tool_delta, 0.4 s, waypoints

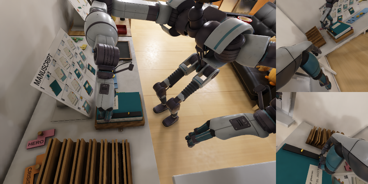R -86 518 292, -1 100 -7, -7 -7 -99, 2, tips 24 40 133, 27 71 136, 8 55 82. L 299 457 174, 0 100 0, 99 0 12, 119, tips 22 14 152, 30 -130 154, 6 -130 154. Base. Camera 614, 6 77 64, 100 -8 0

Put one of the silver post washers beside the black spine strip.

R499499511500500500498t500503498i501496498m500500501 L500500500500500500500 B500500500
